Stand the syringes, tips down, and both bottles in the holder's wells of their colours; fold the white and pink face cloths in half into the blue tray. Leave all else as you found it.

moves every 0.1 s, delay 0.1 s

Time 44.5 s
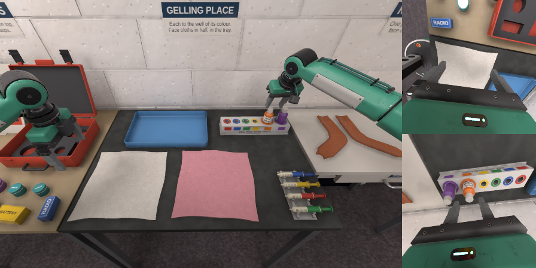C545 R576611404497595532400500491047e629569307 L404609339500600500501500600110e347582270 E500544

R505509461501482502496
R505509460501481502500
R504509460501482503500
R505509460502482503500
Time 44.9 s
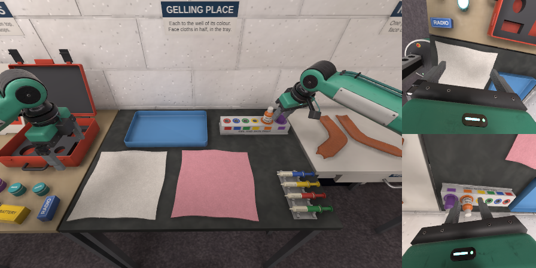C545 R578614388486594532406498465043e641570294 L403608340500600500501500600110e347582271 E500544

R505509460502482502496
R505509459501482502500
R505509459501482502500
R505509460501482503500e516496468
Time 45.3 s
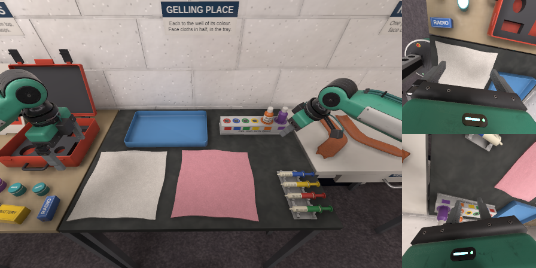C545 R580619369473592529421496439039e652572276 L403608340500600500501500600110e347582271 E500544

R505509459501482503497
R505508459502482502500
R505509459502482502500
R506508460501482502500
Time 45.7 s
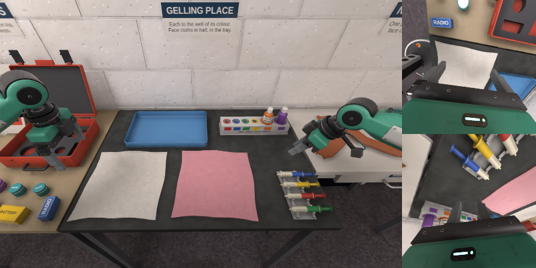C545 R582623354465591524437496422036e656571265 L403609340500600500501500600110e347582271 E500544

R506508460501482502497
R505508459502482502500
R505508459502482502500
R506508458501482502500
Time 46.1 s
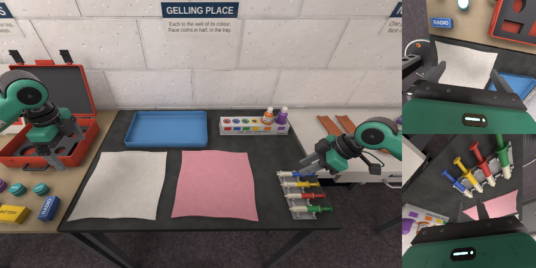C545 R584627337457589516460497408033e660567251 L403609340500600500501500600110e347582271 E500544

R506508459501482502497
R506508461501482502500
R505508464501484502500
R504506472501488502500
